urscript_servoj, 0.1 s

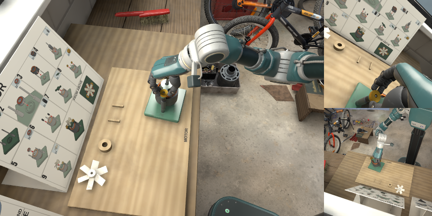R joints 25 35 -23 121 30 -91 30, 515 -153 135, 0 1 -100, 99 11 0, 19, tips 14 29 124, 24 63 126, 7 64 126, -10 43 56, -22 42 51. Torso joints 766. Camera 365 280 721, 19 -53 -83, -93 -37 3
servoj([0.4438, 0.6171, -0.4057, 2.1086, 0.5200, -1.5925, 0.5274])
rq_move(204)
set_thumb([0.014, 0.029, 0.124])
set_index([0.024, 0.063, 0.126])
set_middle([0.007, 0.064, 0.126])
set_ring([-0.010, 0.043, 0.056])
set_little([-0.022, 0.042, 0.051])
set_torso([0.766])

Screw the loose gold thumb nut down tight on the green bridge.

servoj([0.4440, 0.6162, -0.4061, 2.1090, 0.5175, -1.5956, 0.5307])
rq_move(195)
set_thumb([0.015, 0.027, 0.124])
set_index([0.024, 0.065, 0.126])
set_middle([0.006, 0.066, 0.126])
set_little([-0.021, 0.041, 0.051])
